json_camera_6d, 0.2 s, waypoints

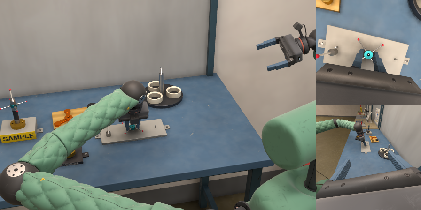R 395 -178 1597, -95 29 8, -17 -73 66, 110. L -98 83 1668, -6 60 80, 98 -13 17, 29. Camera 1863, -1 -84 -54
{"right": {"position": [0.395, -0.178, 1.597], "rotation": [-0.255, -0.618, -0.744, -0.166, -0.730, 0.663], "gripper": 0.110}, "left": {"position": [-0.098, 0.083, 1.668], "rotation": [-0.202, -0.789, 0.580, 0.978, -0.127, 0.167], "gripper": 0.029}}

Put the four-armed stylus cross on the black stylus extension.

{"right": {"position": [0.395, -0.178, 1.597], "rotation": [-0.256, -0.617, -0.744, -0.166, -0.730, 0.663], "gripper": 0.110}, "left": {"position": [-0.098, 0.078, 1.666], "rotation": [-0.202, -0.789, 0.580, 0.978, -0.128, 0.167], "gripper": 0.022}}
